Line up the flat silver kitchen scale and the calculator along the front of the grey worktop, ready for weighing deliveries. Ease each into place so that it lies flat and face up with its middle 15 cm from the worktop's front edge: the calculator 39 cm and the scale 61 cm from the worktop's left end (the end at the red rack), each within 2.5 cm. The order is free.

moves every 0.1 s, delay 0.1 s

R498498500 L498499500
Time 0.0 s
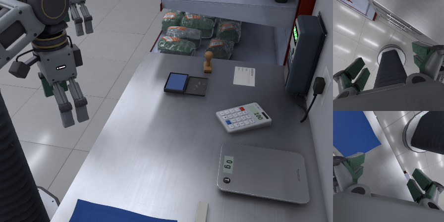C538 R447604389500600500447500585112e384581318 L429607497499600501554501416112e350565559

hold
R499499501500501500500
R501499501501502500500
R503499502501503499500
R505499502502504499500
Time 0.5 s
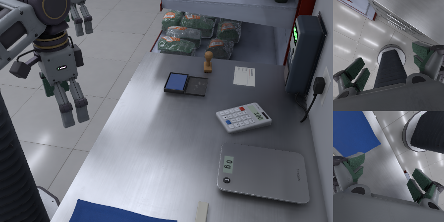C538 R447604389500600501449499586112e384581318 L429607497499600501554501416112e351565558

R506500503502506499500e508506502
R507501503503508500500e509507502
R509501503503509500500e509507502
R511501504503510499500e509504503
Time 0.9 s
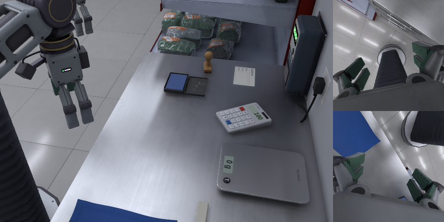C538 R451605390501600504457497590112e386583319 L429607497499600501554501416112e351565558

R512502505504511499500e510507503
R514502506504512500500e512509503
R516503506504513500500e513508504
R517504506505515500500e513508505
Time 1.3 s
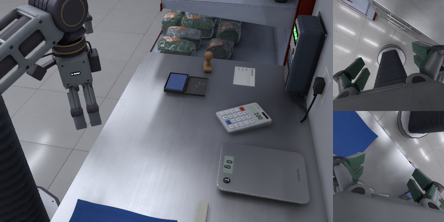C538 R457606392502600509472492596112e389585319 L429607497499600501554501416112e351565559

R518503507505516500500e512509504
R520505508505517500500e514508506
R521505509506518501500e514508506
R522506509506518501500e516512507
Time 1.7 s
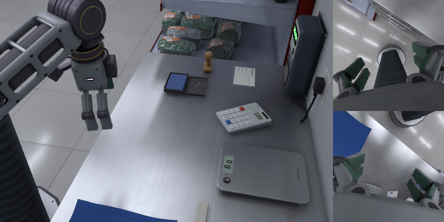C538 R466609395504599516496485599112e394588321 L429607497499600501554501416112e351565559

R523506509506519501500
R524508510506521502500
R525508511506522503500
R526508512506521503500
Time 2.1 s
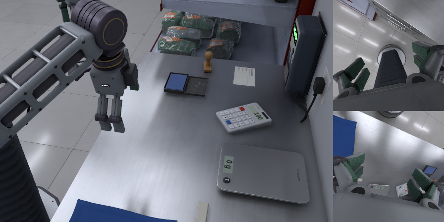C538 R476613398506597523525476594112e400592324 L429607497499600501554501416112e350565559

R526509513506522503500
R526511513505523503500
R527511514505523503500
R527511514505523504500
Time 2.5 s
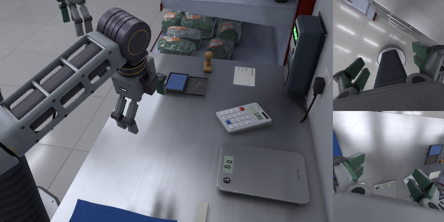C538 R488618403509596528554472579112e407595328 L429607497499600501554501416112e350565559

R527511515506524504500e517507514 Le502501498
R527512516506524504500
R529512517506526504500
R528514518505526505500
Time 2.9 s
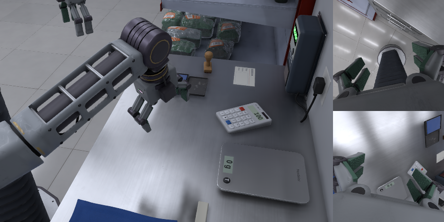C538 R500623409513594532579471554112e413599333 L429607497499600501554501416112e350565559

R526514517505524505500e518506517 L499498501
R526513518505524504500e517504518
R525512517504524504500e515505518
R524512517504524504500e516503519
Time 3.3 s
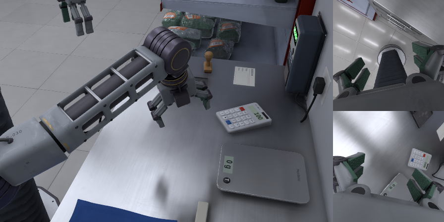C538 R512630416517593533594475521112e420601340 L429607497499600501554501416112e350565559

R523512517504523503500 L498499500
R523510517504523503500
R522510517504522503500
R522510517505522502500e515500521
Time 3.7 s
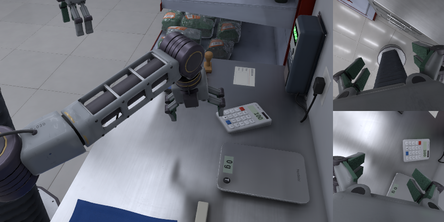C538 R522635423522592532597481487112e426603348 L429607497499600501554501416112e350565559

R520509516504521502500
R519507515504520502500
R518507516504520501500e512500521
R518506515504519501500e511499521
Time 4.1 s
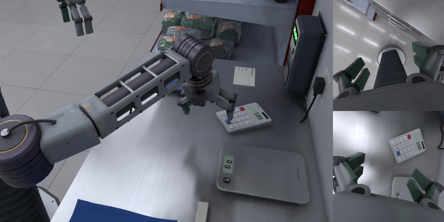C538 R531640430528591530590486458112e432603356 L429607497499600501554501416112e350565558

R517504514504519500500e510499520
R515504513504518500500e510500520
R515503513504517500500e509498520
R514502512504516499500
